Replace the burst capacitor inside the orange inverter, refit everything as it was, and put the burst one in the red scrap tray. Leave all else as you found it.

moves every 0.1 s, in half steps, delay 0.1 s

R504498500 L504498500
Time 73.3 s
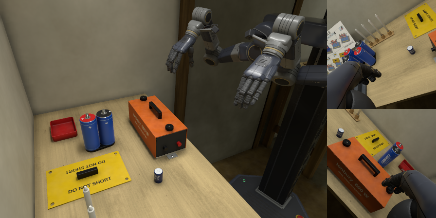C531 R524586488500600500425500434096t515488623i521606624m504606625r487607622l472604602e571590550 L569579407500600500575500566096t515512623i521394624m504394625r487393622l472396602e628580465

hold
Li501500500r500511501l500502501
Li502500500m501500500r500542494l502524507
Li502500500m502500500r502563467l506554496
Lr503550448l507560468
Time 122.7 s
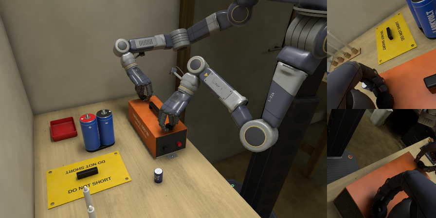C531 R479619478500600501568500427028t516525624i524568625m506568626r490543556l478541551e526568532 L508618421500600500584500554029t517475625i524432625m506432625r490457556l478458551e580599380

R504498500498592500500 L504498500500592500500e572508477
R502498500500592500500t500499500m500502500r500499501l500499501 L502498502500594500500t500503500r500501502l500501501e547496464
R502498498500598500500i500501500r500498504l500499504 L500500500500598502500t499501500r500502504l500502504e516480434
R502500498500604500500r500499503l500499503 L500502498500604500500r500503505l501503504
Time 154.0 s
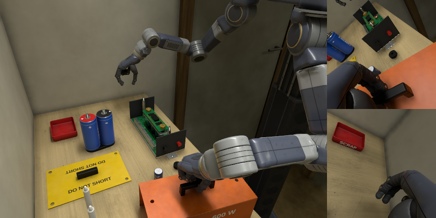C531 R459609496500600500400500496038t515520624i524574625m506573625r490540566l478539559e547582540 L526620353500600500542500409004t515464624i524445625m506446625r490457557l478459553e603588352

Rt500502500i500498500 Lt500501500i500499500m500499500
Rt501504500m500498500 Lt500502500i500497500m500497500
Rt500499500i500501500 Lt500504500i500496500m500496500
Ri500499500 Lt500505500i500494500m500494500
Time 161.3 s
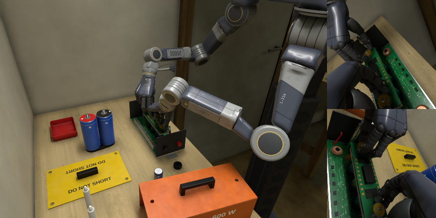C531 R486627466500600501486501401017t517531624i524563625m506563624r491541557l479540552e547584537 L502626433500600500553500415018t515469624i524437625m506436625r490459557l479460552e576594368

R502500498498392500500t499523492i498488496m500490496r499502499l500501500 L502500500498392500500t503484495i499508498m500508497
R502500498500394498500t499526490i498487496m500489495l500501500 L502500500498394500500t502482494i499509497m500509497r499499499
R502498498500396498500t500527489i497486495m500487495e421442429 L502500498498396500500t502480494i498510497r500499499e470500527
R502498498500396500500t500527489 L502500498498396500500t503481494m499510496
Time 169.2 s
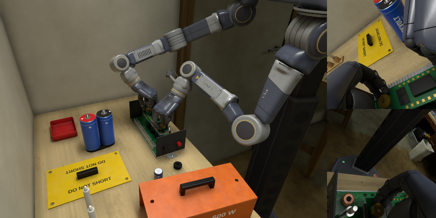C531 R486626465500600500596500473022t515527625i524564625m507564626r489543556l478541551e517563515 L502627433501600500591499541022t516472625i524436625m506436625r490457556l478458551e574598386

R502498502500608500500e554544585 L506498499500608502500e580516471
R502498502500608500500 L504498502500606502500
R502500502500606500500r500499502l500500501 L502498502500606502500
R502500500500604500500r500498503l500499503e584552559 L500498502502606500500i500501500
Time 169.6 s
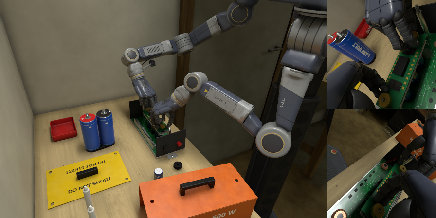C531 R486626465500600501546500411027t515526625i524567625m507567626r490543556l478541551e531574532 L502626433500600499593500463024t515473625i524434625m506434625r490457556l478458551e585600379

R502498498500606502500r500499503 L502500500502608500500r500501502l500501501
R502500498500608502500r501497504 L502500498502610500500i500499500m500499500r500500504l501503503
R504500498500610500500t500501500l501498503 L504500498502610500500t500501500r500501504l501502505
R504498498500610500500r500499503 L504498500500610498500i500498500l500501503
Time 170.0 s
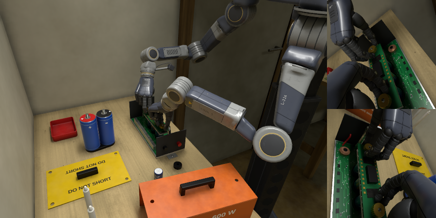C531 R486626465500600501467501406027t515525625i524567625m507567626r490540561l478540555e551586538 L502627433500600499536500407025t515473625i524434625m506433625r490457559l479461554e571590364

R502498500500610500500 L502498500500610498500r500503504l500500502
R500498500500610502500m499500500l501500502 L500498500502610500500l500500502
R502500500502608502500r500500502 L500498502502610500500r500501503
R504500500502608500500r500500502e514526430 L502498502500610500500r500500502l501500502e405434557
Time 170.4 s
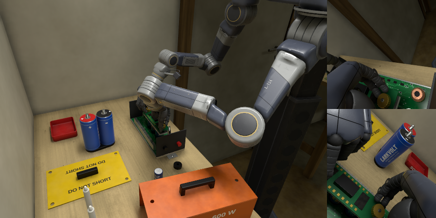C531 R486626465500600500408500461026t515526625i524567625m506567626r490540563l479539557e566598525 L502627433500600500455500411026t515474625i524433625m506433625r490460563l478461557e549576368

R504500502502582500500r500500502l500500502 L502496502502582500500r500500502
R502500502502538502500r500500502 L500498500502536500500l500500502
L502500500
Lr500500501l500500501
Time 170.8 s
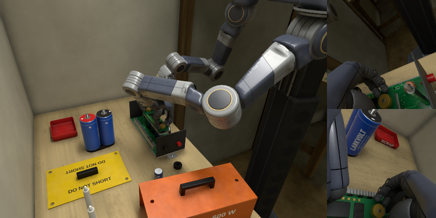C531 R486626465499600500400499497026t515526625i524567625m506567626r490540566l479539559e566599519 L502626433500600501425501434026t515474625i524433625m506433625r490460565l478461559e540570374

hold
hold
hold
R500502502
hold
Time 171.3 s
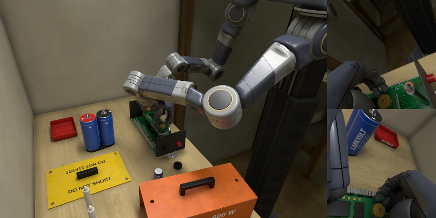C531 R486626465500600500400500497026t515526625i524567625m506567626r490540566l479539559e566599519 L502626433500600500425500433026t515474625i524433625m506433625r490460566l478461559e541570374

hold
Rt500502500i500499500m500499500 Lt500498500
Rt501507499i499497500m500497499 Lt500496500i500504501m500504501
Rt502522493i498490497m500490496r500501498l500501498
Rt501508498i499496499m500496499r500501500l500501500 Li499500500m501500500
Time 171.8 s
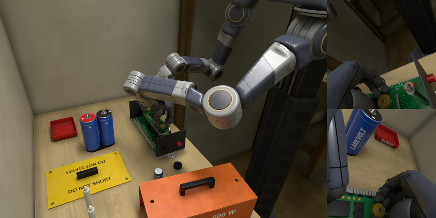C531 R486626465500600500400500497021t515529624i524565625m506565625r490540566l479539559e566599519 L502626433500600500426500433023t515472625i524434626m506435626r490460566l478461559e541570374

R500498500500500500500t502521493i499491497m500492497r500501498l500501498 Lt501490497i499502498m500502498r500499498l500500499
R500498500500470500500t503526490i499489496m500489495r500500497l501501497 L502500500500472500500t500497500i500501500m500501500r500499500l501500500
R502498500500426498500e502488542 L504500500498426500500t500497499i500501500m500501500
R502498500498398500500t502525491i499490497m500491497r500500497l501501498 L504498500498398502500t501488497i499505499m500505498r500500499l500500499
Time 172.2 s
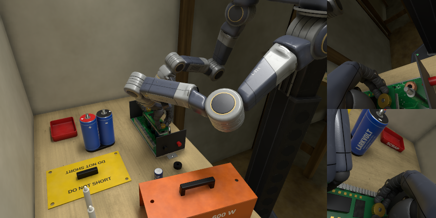C531 R486627465501600501402501480016t515531624i523562624m506563624r490541563l479540556e567599520 L502626433500600500437500422021t514471625i524436625m506436625r490459565l479461559e542571372

R502498500498392500500t502523492i498491498r500500497l500500498 L504498500500392502500t503485496i499506498m500507497r500500497l500500497e592558453
R502498500498392500500t502520493i499493498m499493498l500500498 L502498500502392500500t503492498i500503499m500504498l501500497
R502500500498390500500t501516495i499494498m499494498r500500497l500500498 L502498500502392500500t503491497i500503499m499505498r500500497l501499497
R502500498498390500500t501510497i499496499m500496499l500501498 L502498500500390502500r500500497
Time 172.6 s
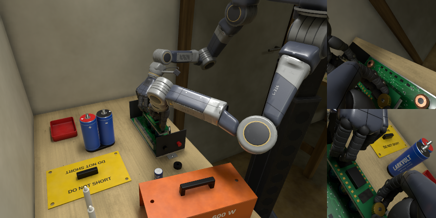C531 R486627466500600501447501415016t516531624i524563625m506563624r490541560l479540554e558590536 L502627433500600499514499401018t514469624i524437625m507436625r490459563l479461556e562584363

R502500498500390498500t500507498i499498499m501498499r500501497l500501498 L502498500500388502500t502490497i499504499l500500498
R502500498500388498500t500507498 L502498500500390500500t502485496i499507498m500508497r500500497l500500498
R502498498498390500500t499508498 L502498500500392500500t503483495i499508498m500509497l500500498
R504498498498392500500t500513496i500495499m500495499r499502499 L502498500500392500500t503483495r500499497l500499498
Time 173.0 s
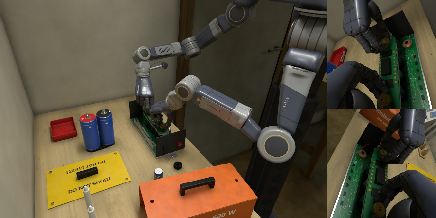C531 R486626466500600501537501407018t516530624i523564625m506563624r490541557l478541551e533574535 L502626433501600500588500453017t515469624i524437625m506437625r490459559l479460553e584599375

R504498498498394500500t501520493i499491498m499492497e417444429 L502498500498392500500t502484495m500507497e490510545
R504500498500394500500t501521493 L502498500498394500500t502488497i499505499m500505498l500499499
R504500498500390500500t501519494 L502498498498390500500t502491498i499503499m500504499r499499499l500499499
R504498498500386500500t500517495i499493498m500494498 L502498498498388500500t502493498i499502499m500503499
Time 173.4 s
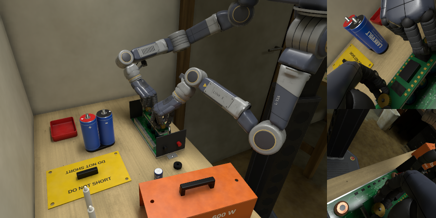C531 R486626466500600499593500464016t516531624i524563625m506562624r490543556l478542551e518563518 L502626433501600501595499532018t515469624i524437625m506437625r490458557l478459552e577599384

R504498498502418500500t500515495i499494498m500495498e470466432 L502498500498418502500t501495499i499502499m500502499
R504498498502466500500t499514496m500496499 L502496500498464502500t501496499i499501500m500501499r500500501l500500501
Rt499511497i499495499 Lt501495499r500500502l501500502
Rt498510497m500497499l500500499 Lt502493498i499502499m500503499
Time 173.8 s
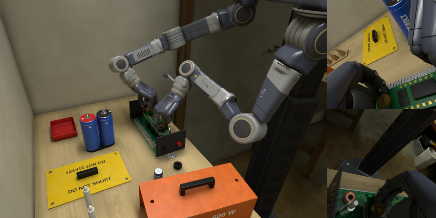C531 R486626465501600500600499499017t516531624i524563625m506563625r490543556l478542551e514559510 L502626433499600500577500564019t515470624i524436625m506436625r490458557l478459552e568597390

Rt498509498i499496499 Lm500503499
Rt498508498i500497499m501498499 Lt501495499m500502499
Rt499505498i500498499m500499499 L502498498500502500500t501496500i500502500
R504500500500504502500t500501500i500499500m500499500 L502498498500504500500t500499500i500501500m500501500
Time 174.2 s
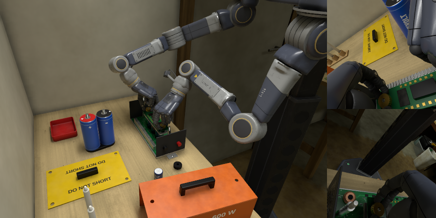C531 R486626465501600500600499500018t516530624i524564625m506563625r490543556l478542551e514559509 L502626433499600500577500564019t515470625i523436625m506437625r490458559l479459553e568597390

R504500500500522502500t500499500i500501500m499501500 L502500498500520500500t500501500i500499500m500499500e509500483
R504500500502564502500t500498500i500502500m500502500 L502500498500564498500t500502499i500497500m500497500
R504500500502598500500t500498500i500503500m500503500 L504500498500598498500i500497500m500497500
R504500502500608500500e552546586 L504500500500608500500e583518466
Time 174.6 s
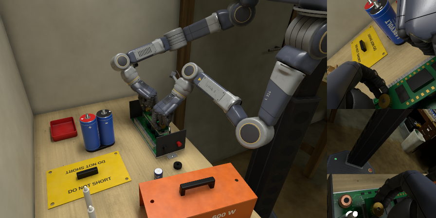C531 R486626465500600501590500457023t516527625i524566625m506565625r490543556l478542551e518564519 L502626433501600500597499526024t515473624i523434625m506434625r490458559l479459553e578599384

R504500502500606500500t500499500 L504498502500608502500t500501500m500499500r500501501l500501501
R504500502500608500500e575552575 L502496502500608502500m500499500r500500502l500500502e520494458
R502500500500610500500 L502498500502608502500r500500502l500500503
R502500500500608502500r500499502l500500501 L502500496502610500500r500500502l500500503
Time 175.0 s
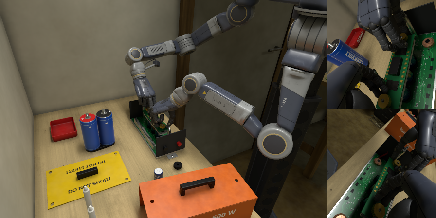C531 R486627466501600501530500405025t516526625i524567625m506567625r490543556l478542551e535575536 L502626434500600499585500447026t515473624i523433625m506433625r490458561l478459555e583598374

R502498500500608502500r500498503l501499503e591550534 L502500498502610500500r500500502
R504498498500610500500l500499503 L502500498500610500500i500499500r500500502l500500502
R504500498500610500500m500501500r500498503l500500503 L502498500500610498500r500500502
R502498498500608500500t499500500r500498503l500500503 L502498500502610498500r500500502l500500501
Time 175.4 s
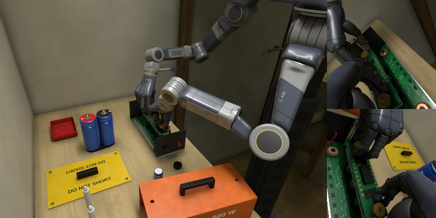C531 R486627465501600501450501414025t516527624i524567625m506567625r490541559l478541554e555587539 L502627433500600499518499402026t515474624i523433625m506433625r490458563l478459558e565585362

R502498500500606500500 L500498500502608498500l500501501
R502500500500606500500r500500502 L500496500500608500500r500501501
R502500500502612500500r500500502l500500502 L502498502500612500500r500501501
R504500500502590500500e497520444 L502498502502588500500r500501501l501501501
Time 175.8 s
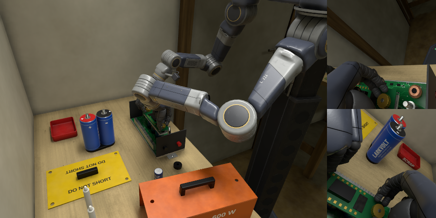C531 R486626465501600499405500467026t515526625i524567625m506567625r490540562l478541556e565596528 L502626433500600499448499415026t515474624i523432625m506433625r490459565l478460559e549576366

R504502502502544502500r500500502 L502496502502542500500r500501501
Rr500500502l501500501 L502498500
hold
Rr500501502
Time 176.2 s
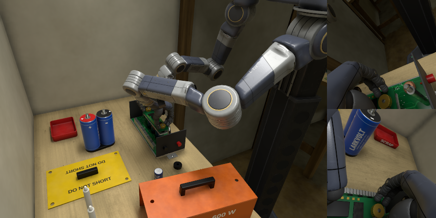C531 R486626465500600499400500498026t515526625i524567625m506567625r490540565l478540558e565599520 L502626433500600500425500434026t515474624i523432625m506433625r490460566l479461560e540570374

Rm501500500l500499501
Rt500504500i500496500m501496500 Lt500497500i500503500m500503500
Rt501507498i499497499m500498499l501499501 Lt500496500i500504500m500504500
Rt502524492i498488496m499490496r500500498l501500499
Rt503531487i498486495m499487494r500500497l501500497 Lt501488497i500504499m500504498r500500499l500500499
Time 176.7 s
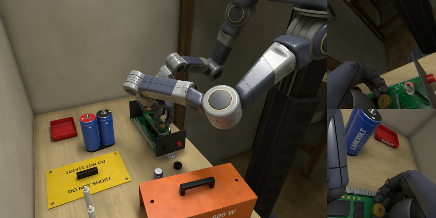C531 R486626465500600500400500497020t515529624i524564625m506565624r490540566l479539559e565599520 L502626433500600500425500433021t515472624i523435625m506436625r490460566l479461560e541570374

Rt504536483i498483494m499484493 Lt503474490i499510496m500510495r500500497l501500497
R500496500500500500500t504536482i497482493m500484493r500500497l501500498 Lt503470487i498512495m500512494
R500496500500492500500t504535484i497484494m500485494r500500497l500500498 L504498502500492500500t504470487i498512496m499513494r500500497l501499497
R500498500500452500500t503531486i497486495m500487495l500500498 L504498502500454500500i498512496r500500497l501500497e531518467
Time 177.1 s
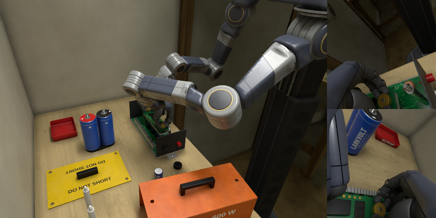C531 R486627465500600500400500496015t515532623i523562624m506563624r490540563l479540556e565599521 L502626433500600500426500433016t515468623i523438624m506437624r490460563l479461557e541570373

R502498500500412500500t502526489i499489496m500490496r500500497l500500498 L504500502500412500500t503473488l500500498
R502498500500394500500t501519494i499494498m500495498l500501498e465460581 L504500502500394500500t502476491i498510497m500511496r500500497l500500498
R502500500500392500500t501513496i499496499m500497499r500501497l500501498 L504498502500392500500t502480493i499508498m501509497l500500498
R502500500498390498500t501509498i499498500m500498500r500501497l500501498 L502500502500392500500t502482494i499507498m501508497r500499497l500499498e596556475
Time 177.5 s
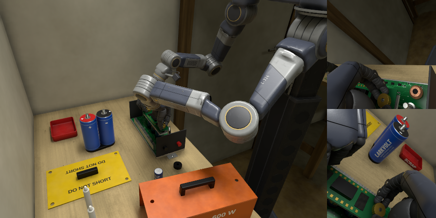C531 R486626465501600501422501437017t515531624i524562624m506564624r490540559l478540553e559591535 L502626433500600499481499402016t515468623i523437624m505437624r490460560l479460554e558581363

R500500500498388498500t501508498l500501498 L502500502500390502500t502485495i499506498m500506498l500499498
R500500500498388500500t501510497i500496499m500497499r500501499 L502500500500388502500t501488496i499504498m500505498
R502500500498390500500t500513496i499494498m500495498 L502500500502388502500t501489497i499504499r500499499l500499499
R502500498498388498500t500514496r500502499 L500498500500388502500t502484495i499507498m500508497
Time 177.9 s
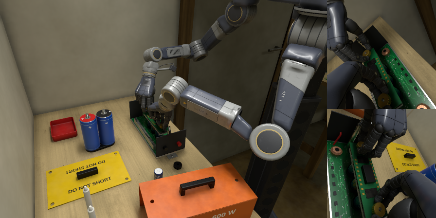C531 R486626466500600501494501400018t516531624i524563625m506564625r490541557l478542551e540577540 L502626433500600500560499420017t515468623i523436624m506436624r490459557l478459552e578594367

R502498498498388498500t500517494i499492497m500493497 L500498500500388500500t503477491i499511497m499512495r499499499l500499499
R502498498498390498500t501521493i499491497m500492497 L500500500500388500500t503475490r499499499
R502498498500392500500t501522492i499490497m500491496 L502500498498390500500t503474490i498512496m499513495r500498499e474506545
R504498496500390500500t502523492m500490496 L502498498498390502500t503475491i498510497m500511496
